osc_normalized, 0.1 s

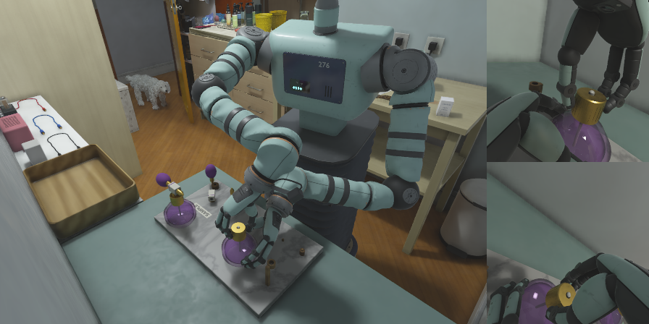R 553 60 103, -2 -1 -100, 82 -58 -1, 30, tips 15 18 105, 18 61 106, 3 60 105. L 552 64 47, 65 -54 -53, -64 -77 0, 76, tips 13 10 103, 18 -79 106, 3 -80 105. Base. Camera 897 349 591, -65 -51 -57, -59 81 -4

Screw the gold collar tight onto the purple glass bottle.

[0.000, 0.000, 0.005, 0.007, -0.001, 0.299, -0.03, 0.000, 0.007, 0.000, 0.000, 0.006, -0.006, 0.000, 0.000, 0.000, 0.000, -0.003, 0.000, 0.000, 0.000, 0.000, -0.52, 0.000, 0.000, 0.000, 0.000, 0.000, 0.000, 0.000, 0.000, 0.000, 0.000, 0.000, 0.000]
